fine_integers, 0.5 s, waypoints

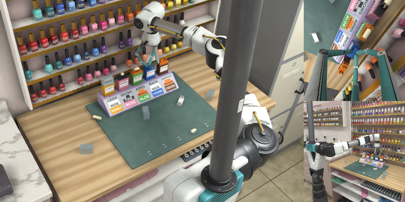R 766 -354 130, 6 -1 -100, 100 -5 6, 10, tips 0 -12 192, 6 9 194, -7 10 194. Base. Camera -329 477 1192, 58 -45 -68, -59 -81 4
76592,-35393,13038,22357,21313,591,1045,0,-1208,19244,637,864,19378,-651,1016,19401,0,0,0

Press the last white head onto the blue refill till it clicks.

76981,-35762,13243,22430,21417,390,2167,0,-1896,19775,1446,864,19728,-1368,777,19762,-36,-2,1
